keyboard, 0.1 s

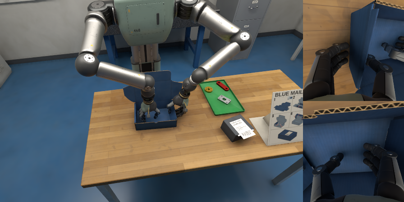R -50 849 668, -1 100 0, -100 -1 -8, 50, tips 0 -35 145, 23 33 146, 0 33 146, -23 33 147. L 107 832 690, -31 95 -3, -95 -31 -6, 32, tips 0 29 144, 23 -20 146, 0 -20 146, -23 -21 146. Base. Camera 869, -3 72 69, 100 4 0

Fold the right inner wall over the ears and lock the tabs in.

R> z3 L> x18 thumb 0 -2 0 middle 0 2 -1 ring 0 1 -1
